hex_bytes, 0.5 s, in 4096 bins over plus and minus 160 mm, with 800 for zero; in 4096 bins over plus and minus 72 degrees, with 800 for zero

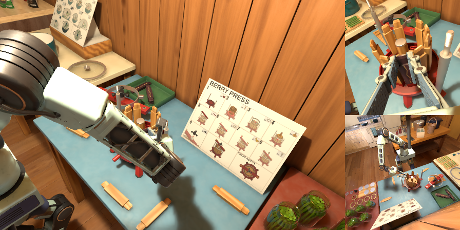R -51 581 558, -26 47 84, 96 0 29, 22. Base. Camera 787, 5 66 75, 100 -7 0

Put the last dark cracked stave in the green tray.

B0A7FB6588027FE7F6EDA800800800
